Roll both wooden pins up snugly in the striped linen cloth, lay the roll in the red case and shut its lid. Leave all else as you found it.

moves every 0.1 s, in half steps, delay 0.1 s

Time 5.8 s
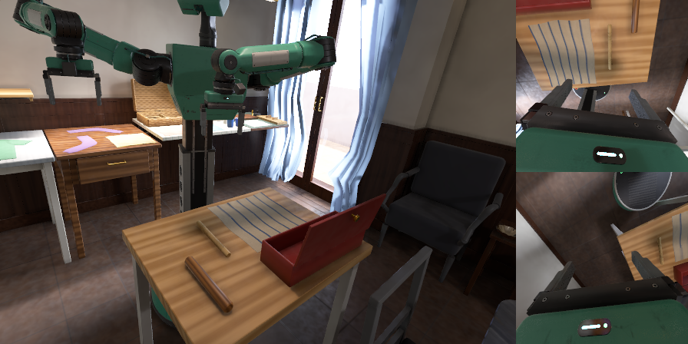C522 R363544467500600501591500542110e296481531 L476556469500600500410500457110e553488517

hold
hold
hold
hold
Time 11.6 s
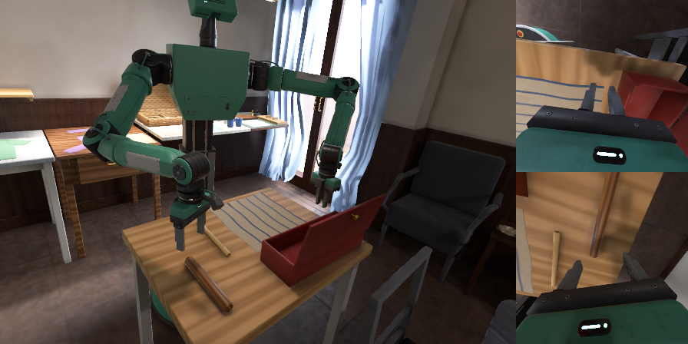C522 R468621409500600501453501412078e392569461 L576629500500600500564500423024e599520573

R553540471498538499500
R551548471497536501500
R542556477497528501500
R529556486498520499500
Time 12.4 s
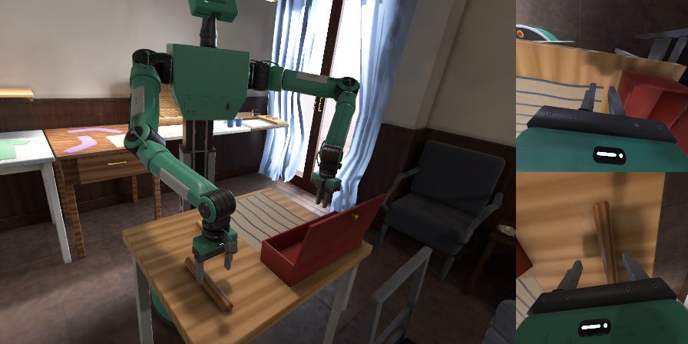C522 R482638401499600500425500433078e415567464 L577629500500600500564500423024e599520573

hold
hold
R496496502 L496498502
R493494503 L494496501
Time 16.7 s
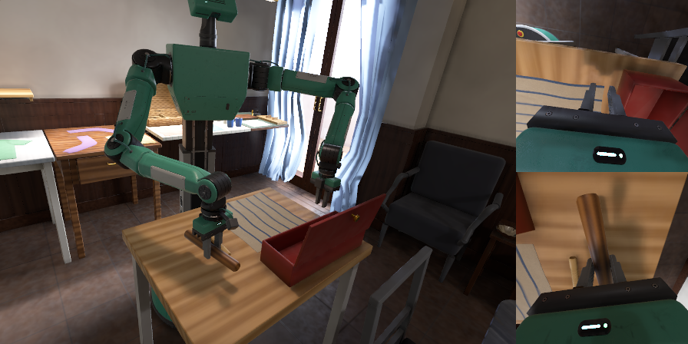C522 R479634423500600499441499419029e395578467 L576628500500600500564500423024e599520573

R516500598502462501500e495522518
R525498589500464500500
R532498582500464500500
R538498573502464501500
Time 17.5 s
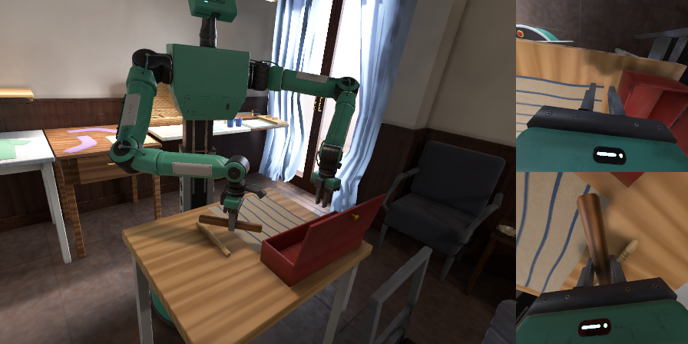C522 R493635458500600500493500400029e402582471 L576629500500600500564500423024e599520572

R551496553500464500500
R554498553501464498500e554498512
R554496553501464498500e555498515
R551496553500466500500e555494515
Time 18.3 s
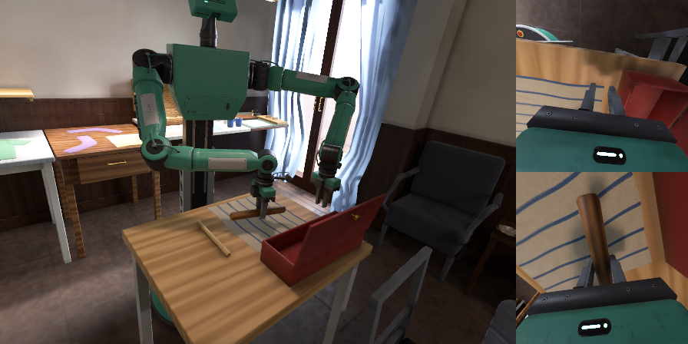C522 R517635481500600500547500412029e426579477 L576629500500600500564500423024e598520572

R541536542501472498500
R529556532501480498500
R514554519500488500500
R503538507
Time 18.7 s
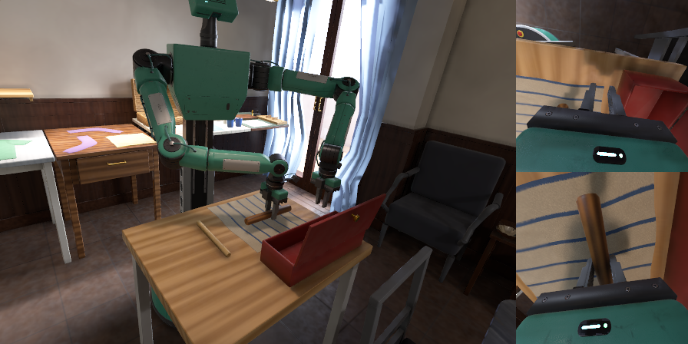C522 R526644489499600500563501423029e434580483 L576629500500600500564500423024e598520572

R497516501
hold
hold
hold
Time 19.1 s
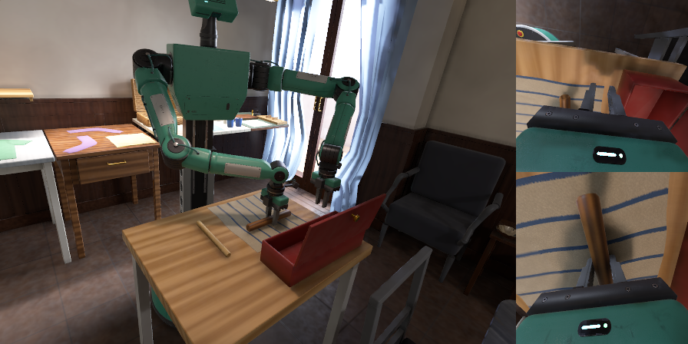C522 R526648489499600500564500423029e434580484 L576629500500600500564500423024e598520572

hold
hold
R498498499
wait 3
R497498501500500500539
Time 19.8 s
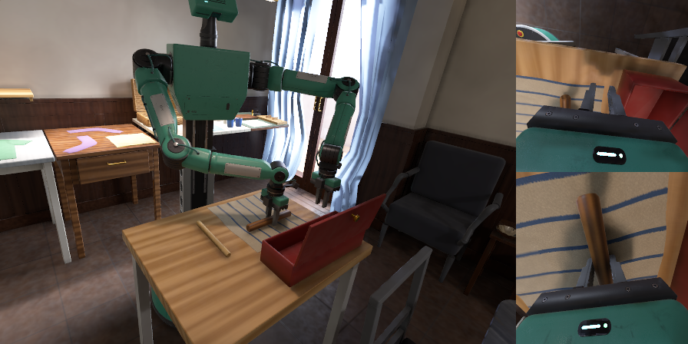C522 R526648489499600500564500423029e434580484 L576629500500600500564500423024e598520572

hold
hold
hold
R496478499500502500500
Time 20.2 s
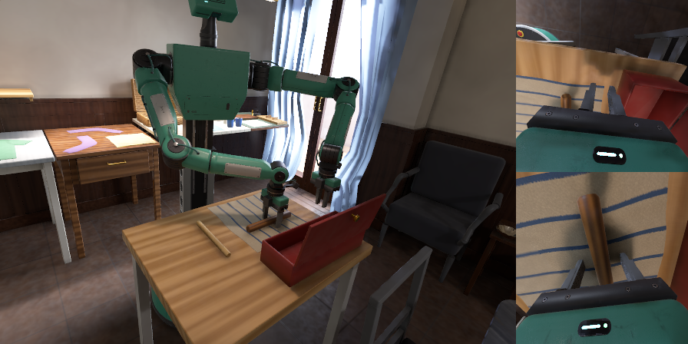C522 R526648489499600500564500423068e434580484 L576629500500600500564500423024e598520572

R491444496500506500500e492492487
R481428489499516497500
R466436479500526500500
R455456470500534500500
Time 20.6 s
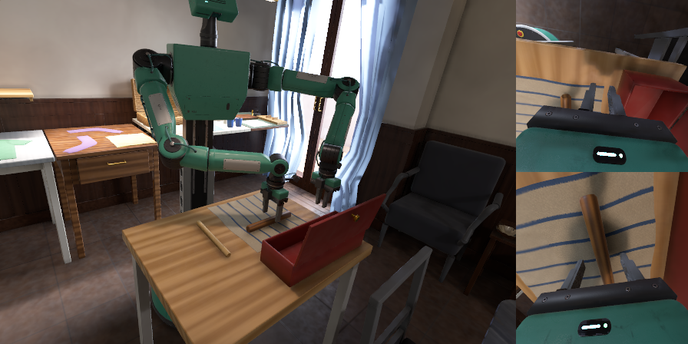C522 R524637487500600500557500418068e430579479 L576629500500600500564500423024e598520572

R455476470500538500500
R454490472500538500500
R454494472500538500500
R454496472500538500500e463516497
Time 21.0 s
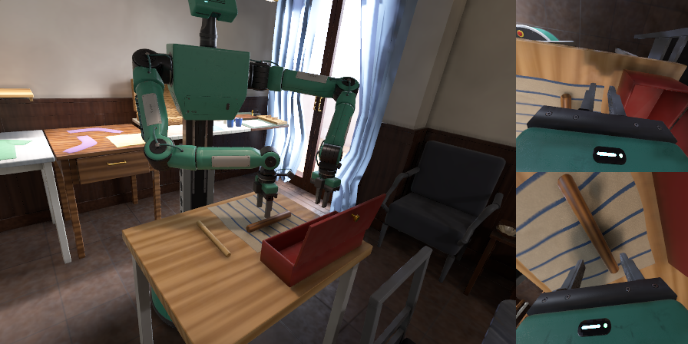C522 R514632480500600500532500405068e420581476 L576629500500600500564500423024e598520572

R455496470500538500500
R455498470500538500500
R455496470500538500500
R454496472502536501500
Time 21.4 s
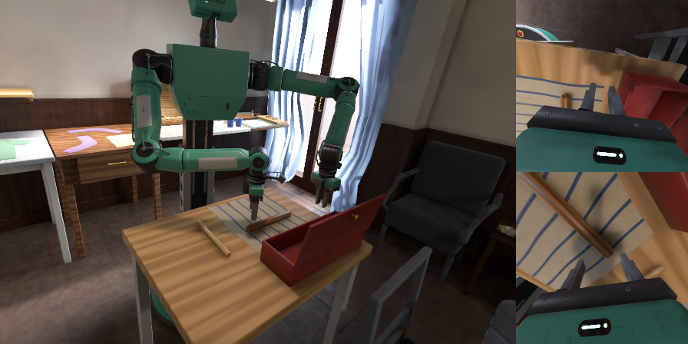C522 R505632473500600500502500400068e411584475 L576629500500600500564500423024e598520572

R454496472500536500500
R454496472500538500500
R455496470500538500500
R455496470499536502500
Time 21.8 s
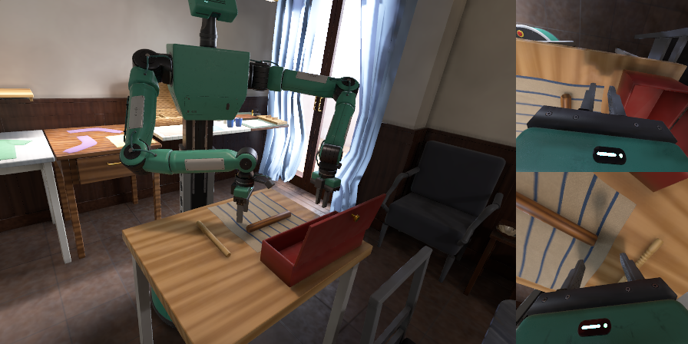C522 R495631467500600500474500404068e402586475 L576629500500600500564500423024e598520572

R455496470499536502500e464490485
R454498472500538500500e461490486
R455496470500538500500
R454498472500538500500
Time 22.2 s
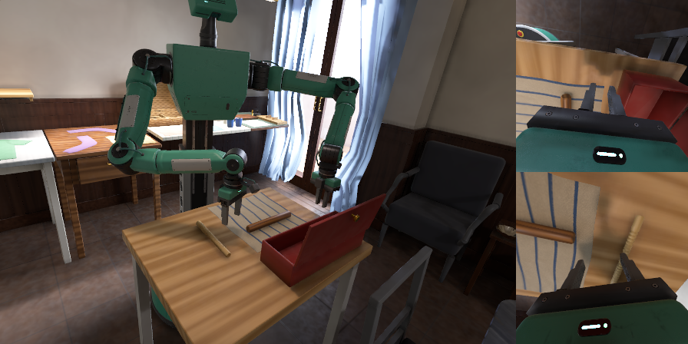C522 R486631460500600500447500415068e393585473 L576629500500600500564500423024e598520572

R454502472500536500500
R458514472500534500500
R463530475500530500500
R472530484500522500500
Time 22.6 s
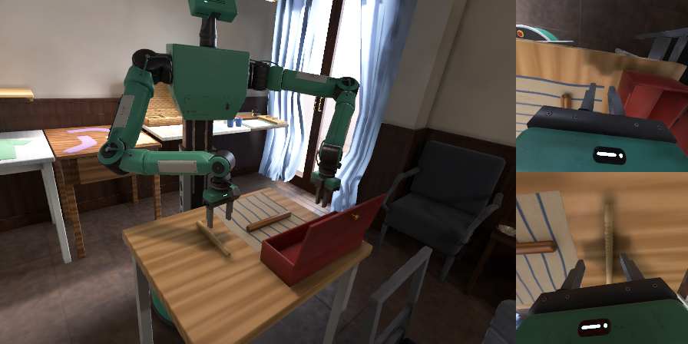C522 R477633453500600500426500432068e386587475 L576628500500600500564500423024e598520572

R487514494
hold
hold
hold
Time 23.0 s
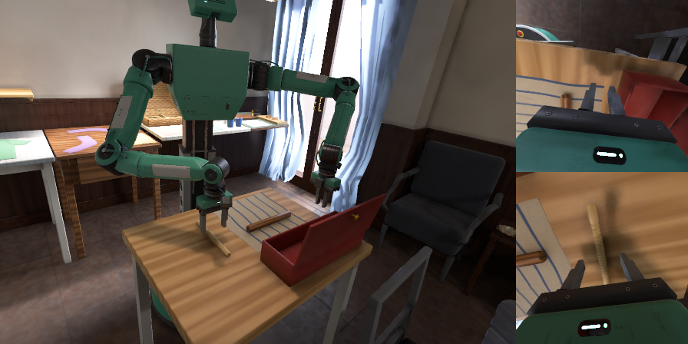C522 R474636452500600500422500438068e384587475 L576629500500600500564500423024e598520572

hold
R497530508
R496560514
R495558511
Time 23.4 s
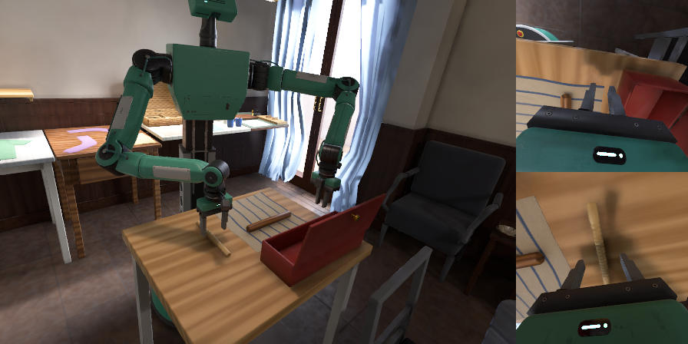C522 R474643453500600500422500437068e384589477 L576629500500600500564500423024e598520572

R497538505
R499518502
R497504501
hold
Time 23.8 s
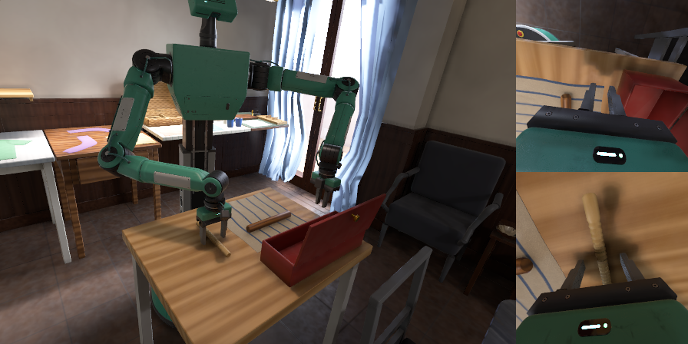C522 R474649454500600500422500437068e384590478 L576629500500600500564500423024e598520572

hold
R499498502500500500460
R499498502500500500460
R497498501500500500460
R497498501500500500463
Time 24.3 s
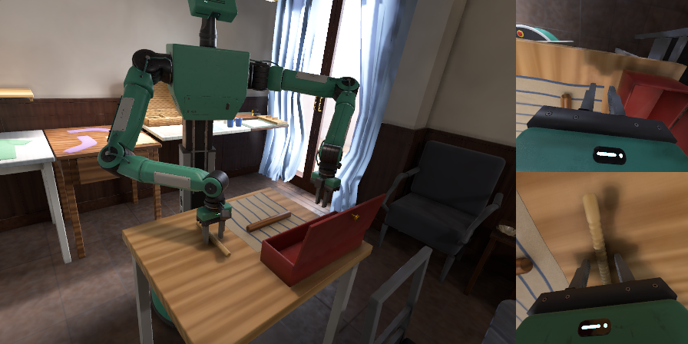C522 R474649454500600500422500437026e384590478 L576629500500600500564500423024e598520572

hold
hold
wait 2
R499472504
R504444508500494500500
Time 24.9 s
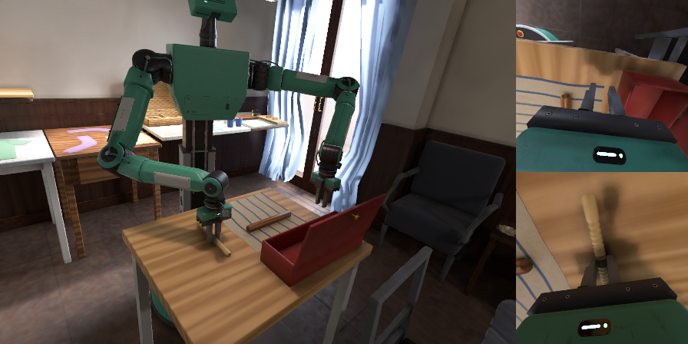C522 R474648454499600500422500437019e384590478 L576629500500600500564500423024e598520572

R515438517500482500500e516488487
R527446528500470500500
R534462535500466500500
R534478535500466500500
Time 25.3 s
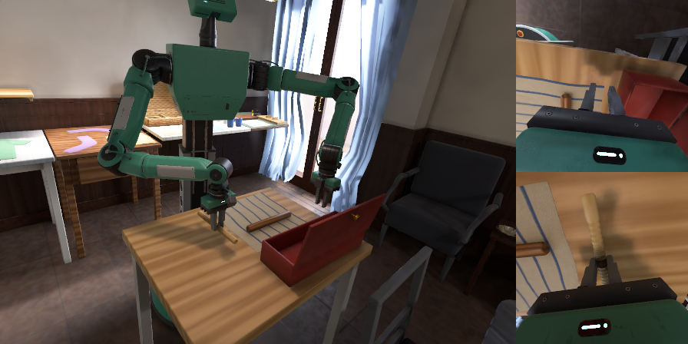C522 R479636458500600500433500426019e389587475 L576628500500600500564500423024e598520572

R533490534500464500500
R533494534501464498500
R533496534501464498500
R533496534500464500500
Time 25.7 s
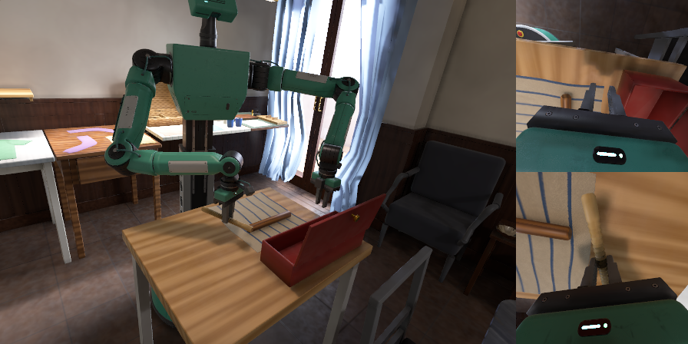C522 R487634466500600500456500410019e395586474 L576629500500600500564500423024e598520572

R534496535500466500500
R534496535500464500500
R534496532500464500500
R534496535501464498500
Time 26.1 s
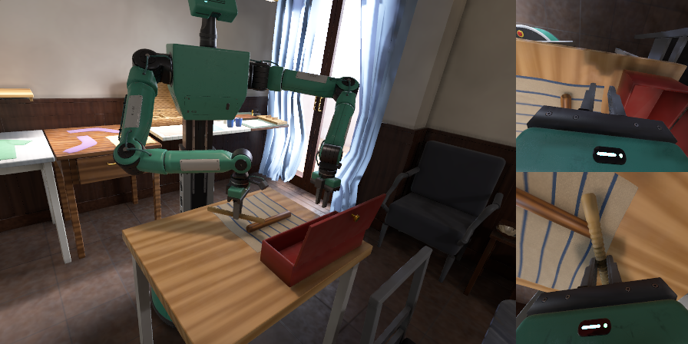C522 R495634473499600500482500402019e403584473 L576629500500600500564500423024e598520572

R534494535501466498500e537496506
R533494534498466499500
R533496534498464499500
R533496534500464500500
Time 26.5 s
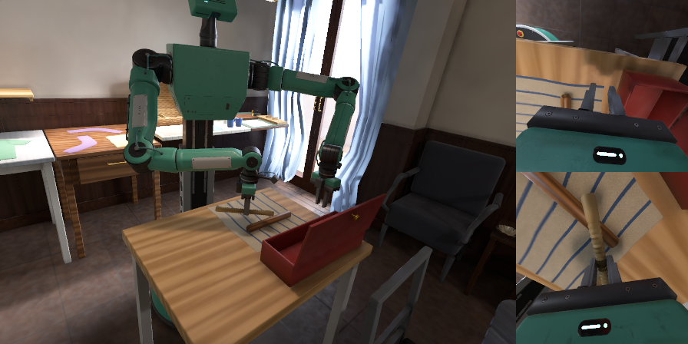C522 R503633480500600500509500400019e411582474 L576628500500600500564500423024e598520572

R534496535500464500500
R533496534501466498500
R532498536501466498500
R534500535500464500500
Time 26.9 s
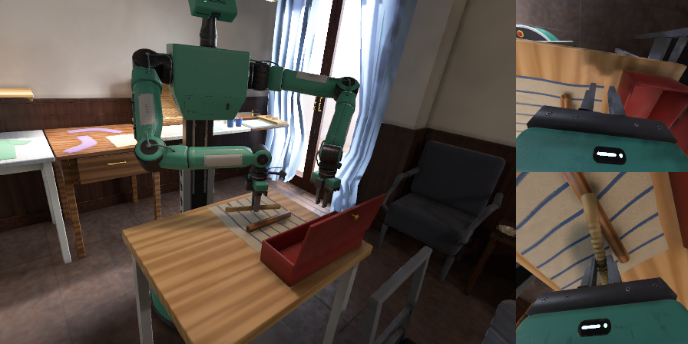C522 R510633488500600500536500407019e419580475 L576629500500600500564500423024e598520572

R533510534500464500500
R531524533500466500500
R525546527500474500500e531510526
R517560518501482498500
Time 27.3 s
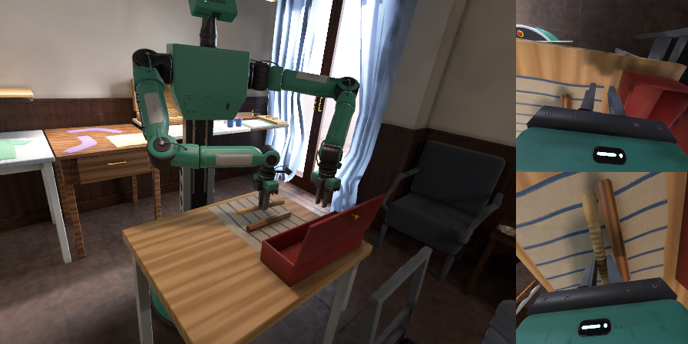C522 R518637495499600500559500419019e428579478 L576629500500600500564500423024e598520572

R506556509499490497500
R501538503
R497518501500500500500
hold
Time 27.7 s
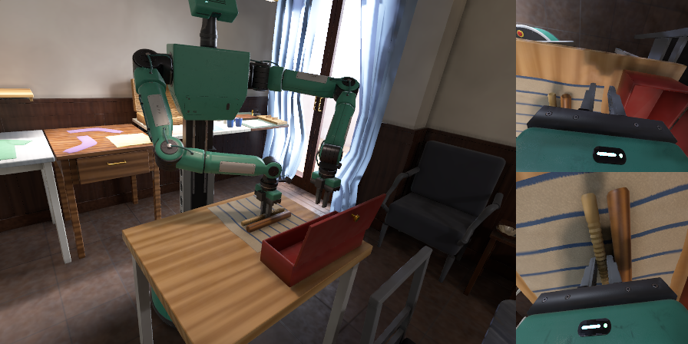C522 R520648496500600500564500423019e429582481 L576628500500600500564500423024e598520572

hold
hold
R496498502500500500510
R496498502500500500505
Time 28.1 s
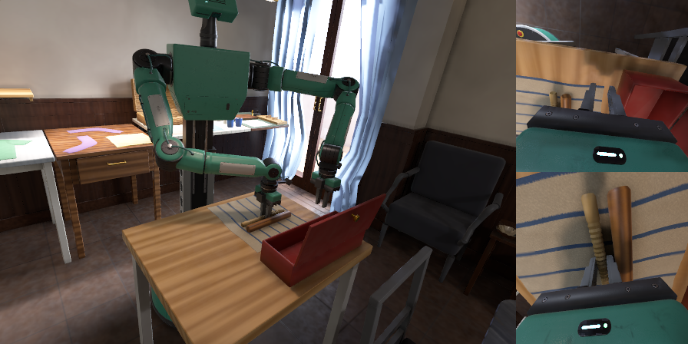C522 R520648496500600500564500423029e429582481 L576629500500600500564500423024e598520572

R497498501
hold
R497480501
R497448501
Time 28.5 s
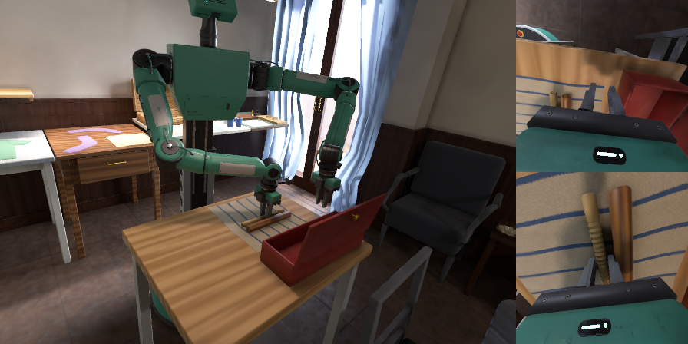C522 R520647496500600500564500423024e429581481 L576629500500600500564500423024e598520572

R496430485
R493430459
R492450437e492476473
R490478414
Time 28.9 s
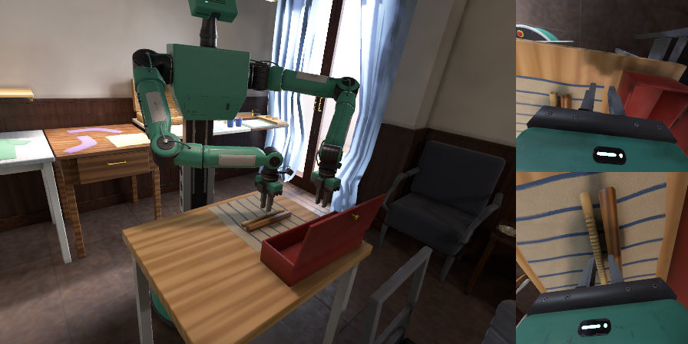C522 R519634488500600500564500423024e427576475 L576629500500600500564500423024e598521572

R489500406 L492502497
R490504404 L482510491500498500500
R487506405 L467524480
R489506406 L451538469
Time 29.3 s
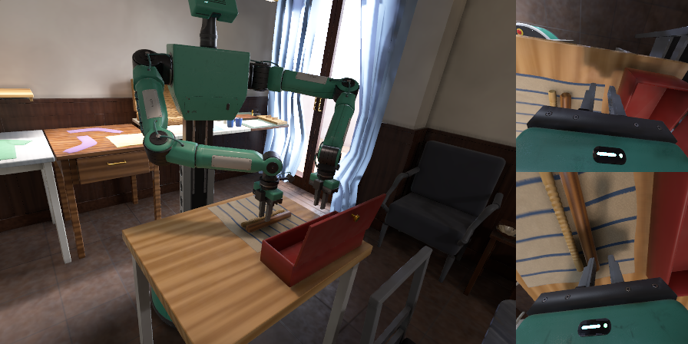C522 R517634467499600500564501423024e425571470 L573632497500600500564500424024e597523568

R489514413 L444542465e472528431
R490524428 L449538468
R492524454 L466524479
R497512483 L484510494
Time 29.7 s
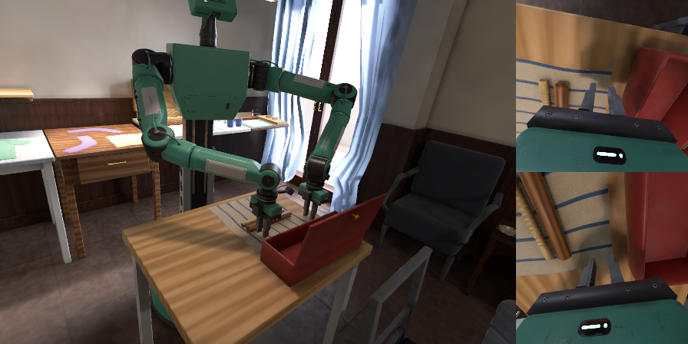C522 R516639451499600501564501423024e426568469 L563640490500600500564500424024e592528557

hold
L498496503
R496498502
hold
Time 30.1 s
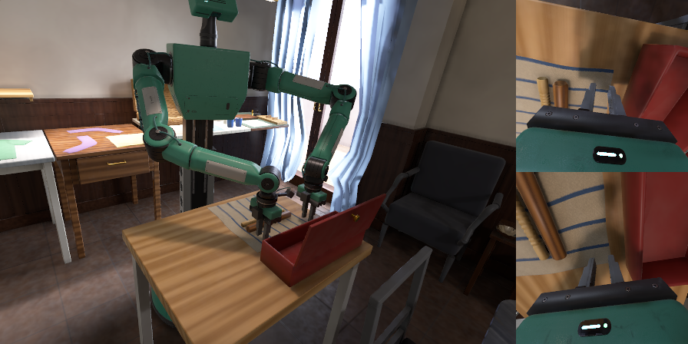C522 R516640451499600500564500423024e426568469 L563640491500600500564500424024e592528557

hold
R497498501 L497498501
R496498502
hold
hold
